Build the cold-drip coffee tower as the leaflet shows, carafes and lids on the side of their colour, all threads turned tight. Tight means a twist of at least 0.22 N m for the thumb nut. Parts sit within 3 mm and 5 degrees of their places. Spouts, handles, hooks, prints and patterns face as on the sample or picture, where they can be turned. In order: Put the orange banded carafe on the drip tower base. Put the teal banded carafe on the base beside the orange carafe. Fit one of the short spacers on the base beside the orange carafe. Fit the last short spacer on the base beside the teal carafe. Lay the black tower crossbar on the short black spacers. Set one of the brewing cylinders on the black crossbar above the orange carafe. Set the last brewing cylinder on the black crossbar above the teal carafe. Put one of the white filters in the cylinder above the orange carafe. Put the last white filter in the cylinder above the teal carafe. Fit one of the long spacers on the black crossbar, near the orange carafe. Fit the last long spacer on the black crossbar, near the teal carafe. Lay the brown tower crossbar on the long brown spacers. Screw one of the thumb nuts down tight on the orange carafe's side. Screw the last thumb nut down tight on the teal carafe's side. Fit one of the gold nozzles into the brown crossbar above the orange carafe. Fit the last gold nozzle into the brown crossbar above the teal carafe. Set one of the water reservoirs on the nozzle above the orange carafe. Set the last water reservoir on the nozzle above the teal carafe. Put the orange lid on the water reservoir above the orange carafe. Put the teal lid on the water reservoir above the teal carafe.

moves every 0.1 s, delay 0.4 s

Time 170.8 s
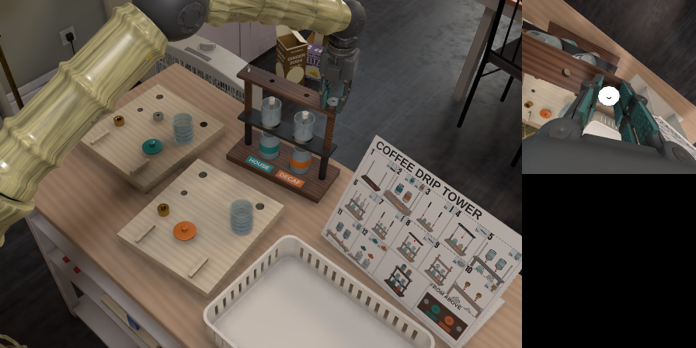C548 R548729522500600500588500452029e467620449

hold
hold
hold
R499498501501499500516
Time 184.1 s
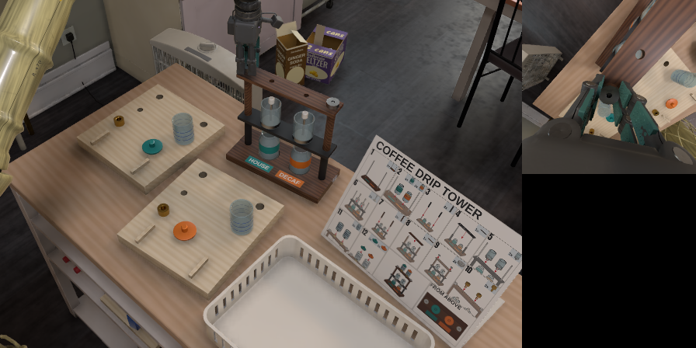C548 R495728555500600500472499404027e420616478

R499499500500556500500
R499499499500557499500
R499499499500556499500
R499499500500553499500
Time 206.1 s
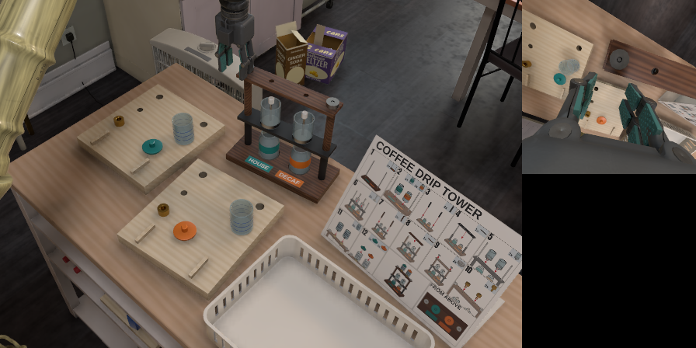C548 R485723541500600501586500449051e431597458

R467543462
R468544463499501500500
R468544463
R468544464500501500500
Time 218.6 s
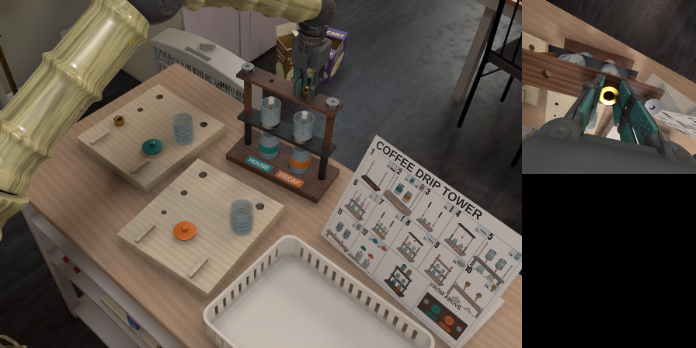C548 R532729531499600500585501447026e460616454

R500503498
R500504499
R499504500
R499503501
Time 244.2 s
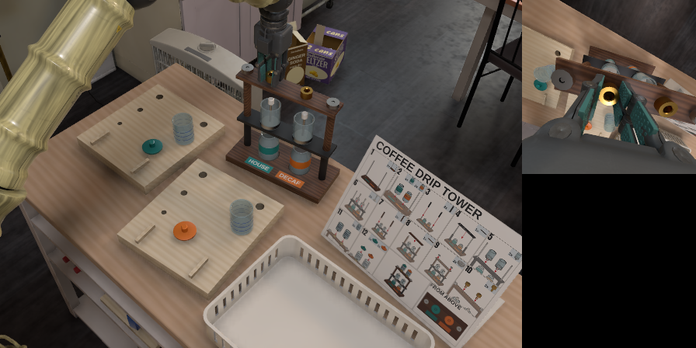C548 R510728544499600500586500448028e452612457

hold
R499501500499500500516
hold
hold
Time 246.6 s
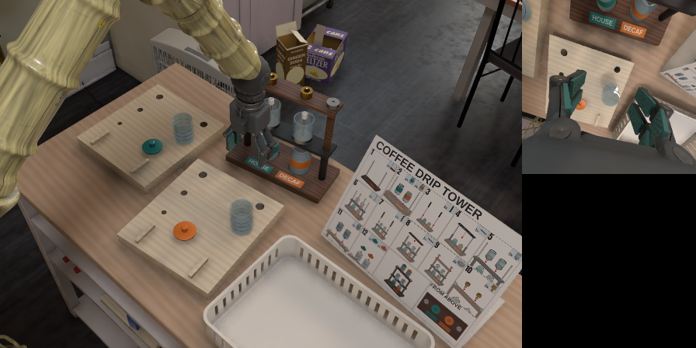C548 R497748491499600500584501446081e455594435

R498521494
R499512498
R499505499
R499501500
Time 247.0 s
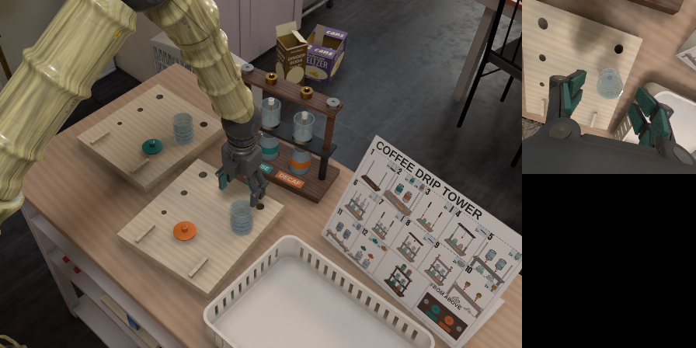C548 R493766477499600500583501444081e460600436

hold
hold
hold
R499503500
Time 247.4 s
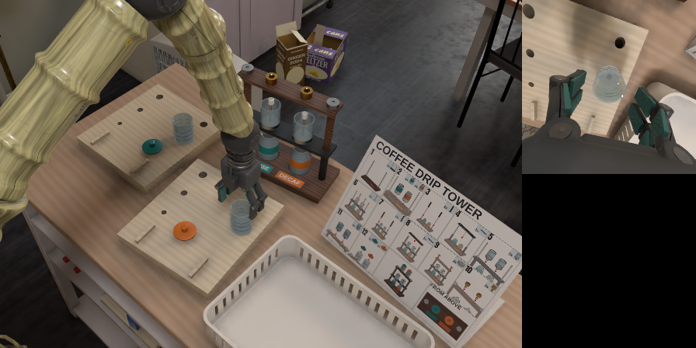C548 R493772475499600500583501444081e463604438

R499507500
R500516500
R500522501
R500521500
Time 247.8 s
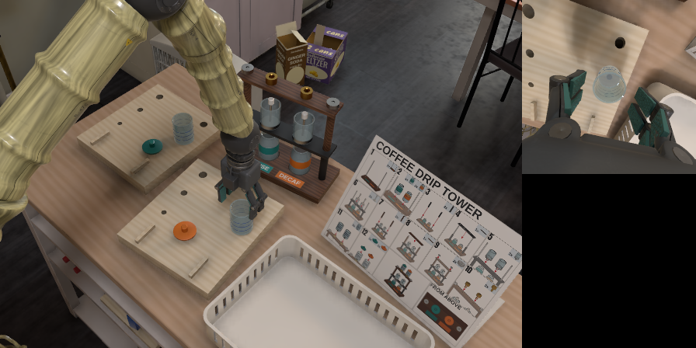C548 R493773475499600500583501444081e463604438

R500516500
R499510500
R499504500500500500463
R499501500
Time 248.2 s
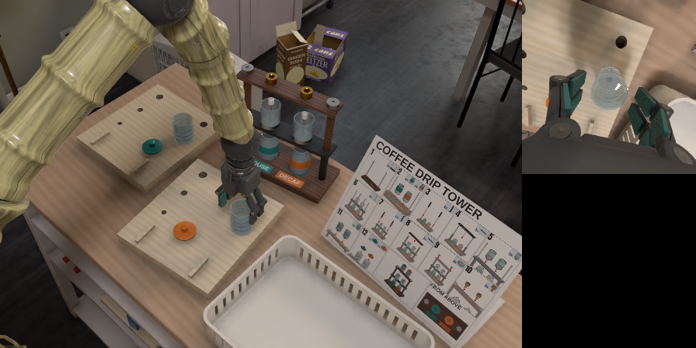C548 R493779475499600500583500444081e465609441

hold
R499499500
hold
hold
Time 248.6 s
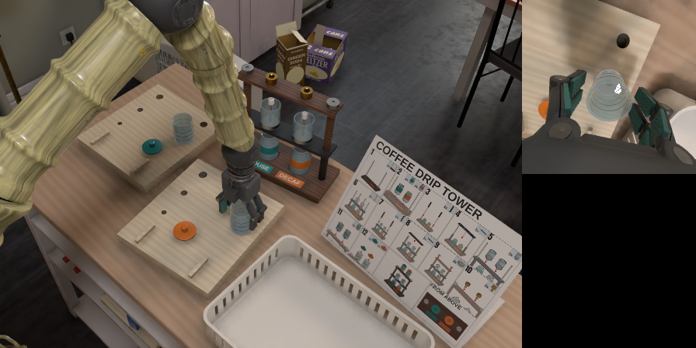C548 R493784475499600500583500444077e467614444

hold
R500497500
R500494500
R499486500
R499477500
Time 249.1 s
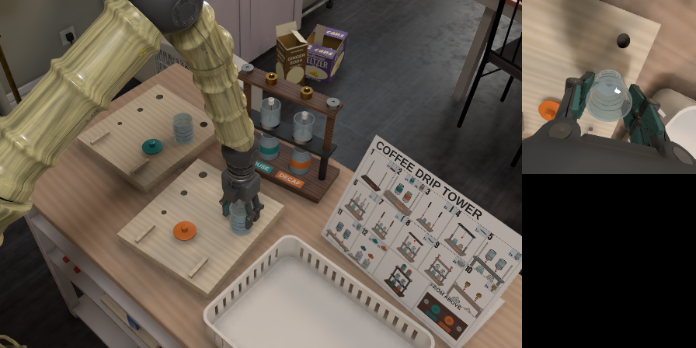C548 R493784475499600500583500444057e467614444

R501466502
R503457505
R507449511e485469480
R512445517e485471480
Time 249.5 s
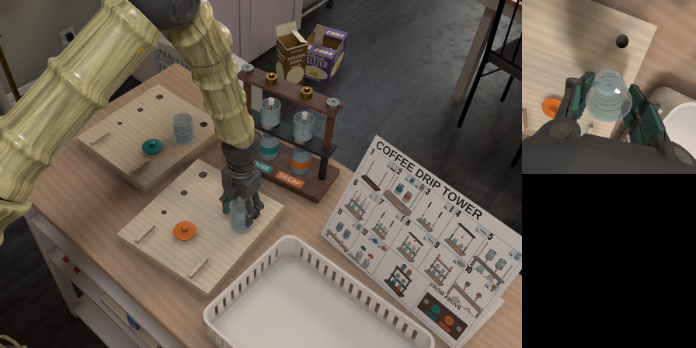C548 R493780475499600500583501444057e466611442

R517445524499499500500e486476483
R521447529
R524450534500499500500
R526454536500499500500
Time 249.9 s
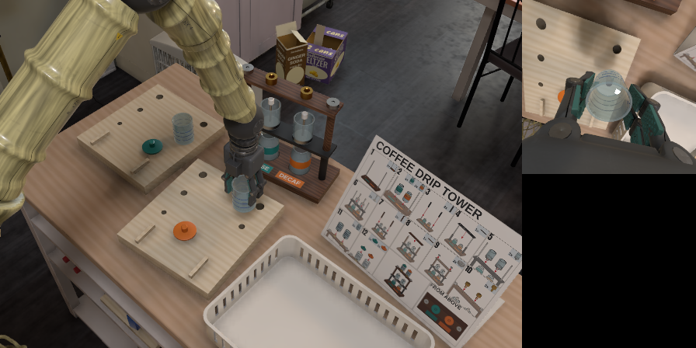C548 R495761478499600500583501444057e460599435

R528458538500499500500
R529461540500499499500
R529462542500498499500
R530462542
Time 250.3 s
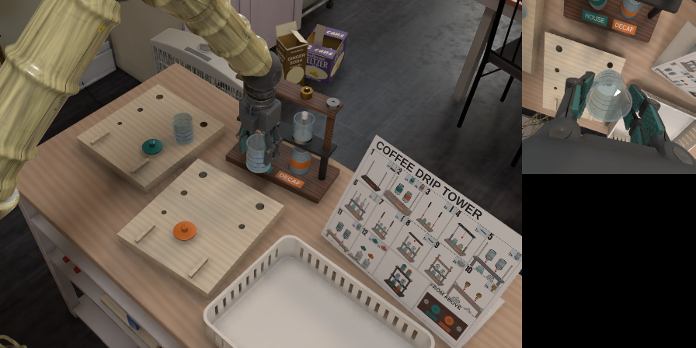C548 R505738492499600499584500446057e456591429

R530463541501499500500
R528467538
R525473534
R521481530
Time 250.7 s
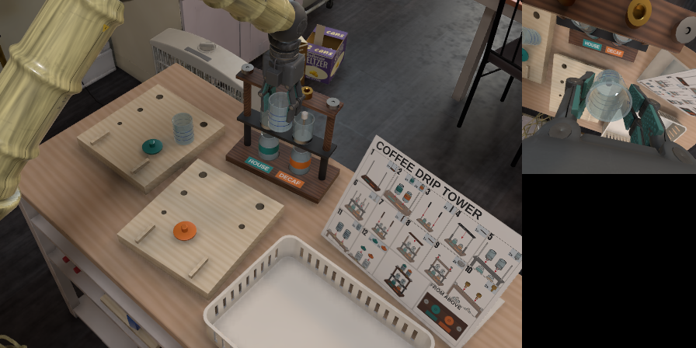C548 R517720509499600499585500448057e456593432

R515493522
R508504513
R503509506
R500508501
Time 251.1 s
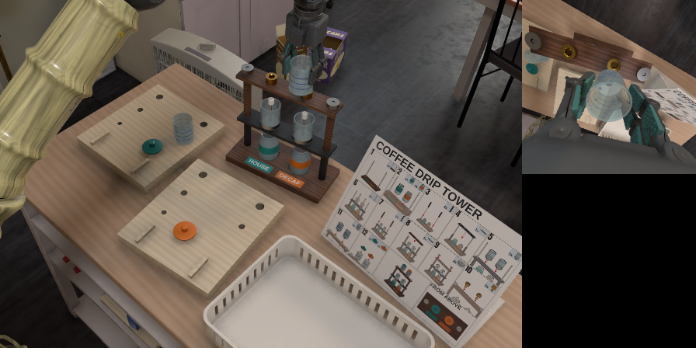C548 R529707525499600499585501448057e459601440

R499505500
hold
R499500499
R499500499500499500500
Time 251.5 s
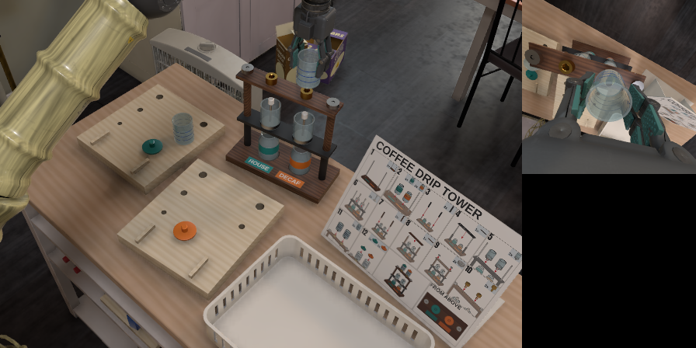C548 R532708531499600499585500448057e461608445

hold
hold
R499501500
R499503500
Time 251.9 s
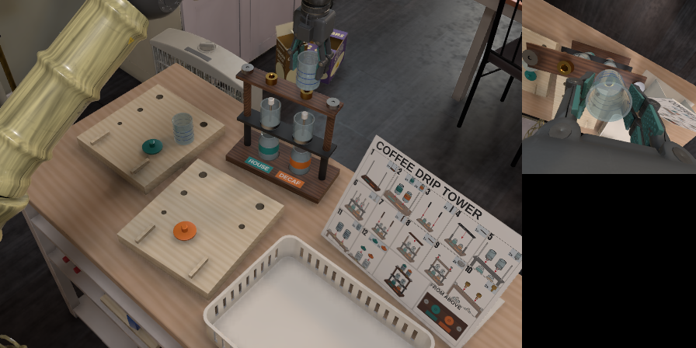C548 R532710531499600499585500448057e461608445

R499504500
R499505500
R499506500
R499506500
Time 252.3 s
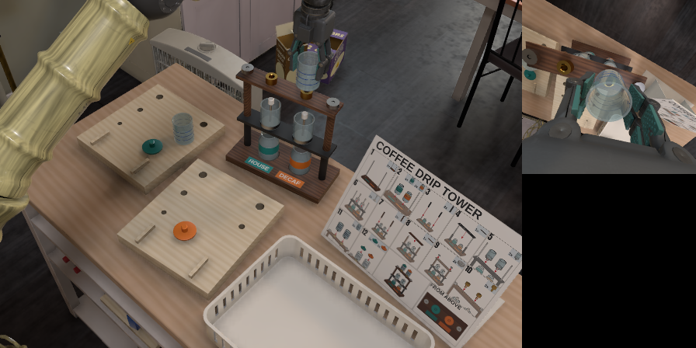C548 R532710531499600500586500449057e461608445

R499506500
R500507499
R500509500
R500512500
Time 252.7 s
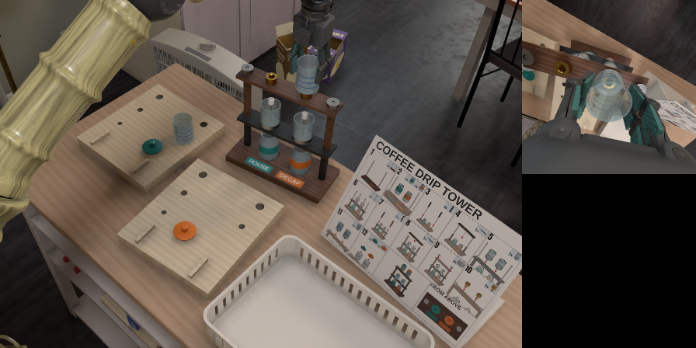C548 R532713531499600499586500449057e461609445

R500513500
R500516500
R500517500
hold
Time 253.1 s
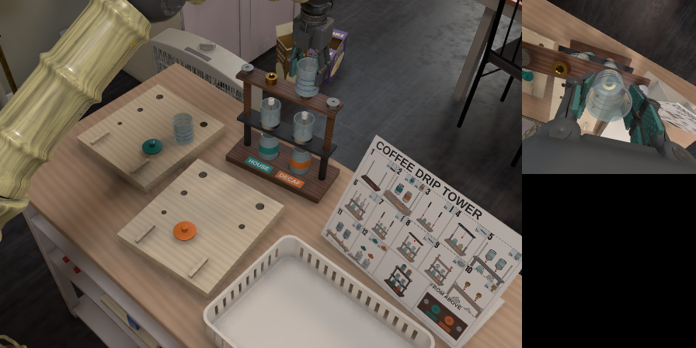C548 R532715531499600500586500449057e462610446

hold
R500519500
R500520500
R500521500
hold
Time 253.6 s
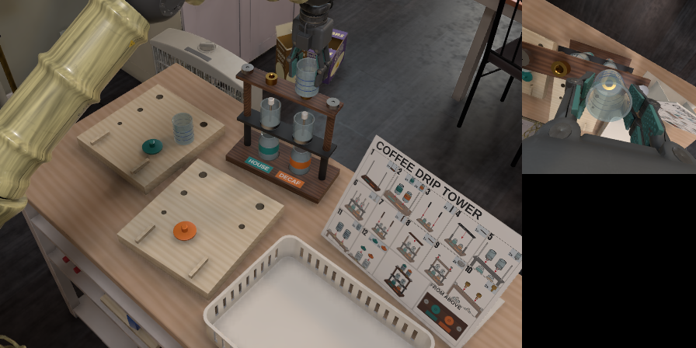C548 R532715531500600500586500449057e462611446

hold
R500514500
R500508500499500501517
R500504500
R500499500
R499493500
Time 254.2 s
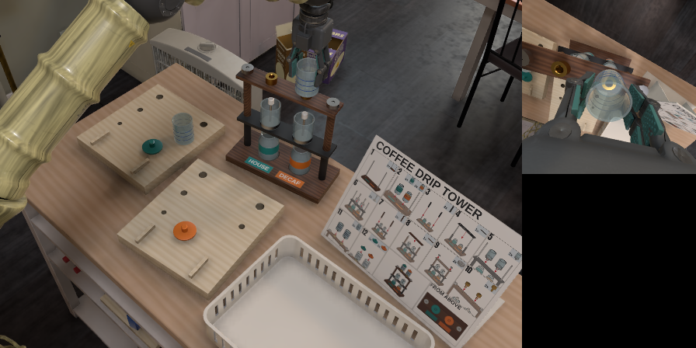C548 R532715531500600500586500449057e462611446

R498494499
R499496500
R500495500
R500486500
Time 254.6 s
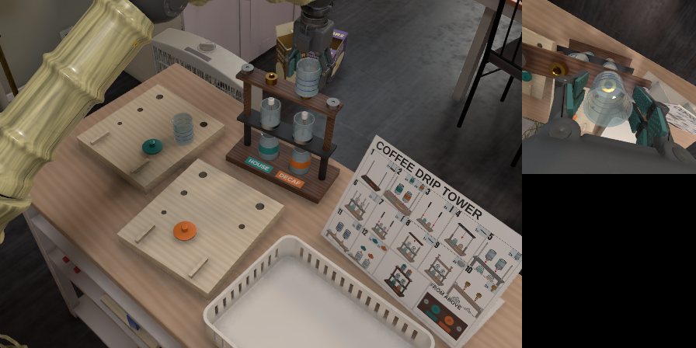C548 R533716531499600499586500449074e462611446

R498474500
R490465502
R480462505500500500507
R464472511
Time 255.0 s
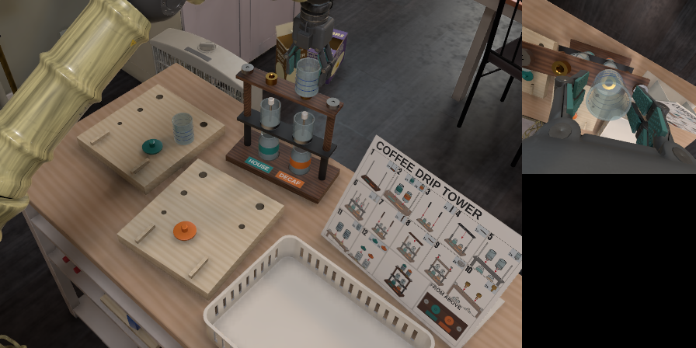C548 R532714531499600499586500449074e462610446

R451486515500501500500
R444502517
R442513518500501500500
R442523517
